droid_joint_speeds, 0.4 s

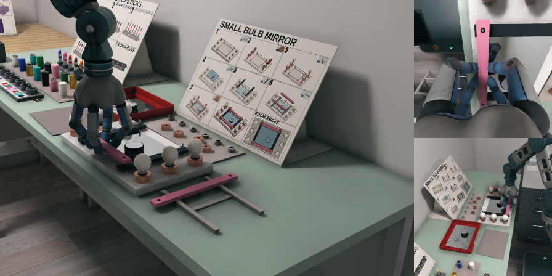R joints -52 95 23 122 0 35 1, 403 -95 50, 0 0 -100, 71 -70 0, 28, tips 0 -23 156, 23 0 157, 0 24 156, -23 0 156. Torso joints 588. Camera -69 -1047 501, 58 72 -38, 79 -62 4

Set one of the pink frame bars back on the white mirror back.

[0.01, -0.01, 0.06, 0.01, 0.00, -0.07, 0.00, 0.92, 0.000, 0.000, 0.000, 0.000, 0.000, 0.000, 0.000, 0.000, 0.000, 0.000, 0.000, 0.000, 0.000]
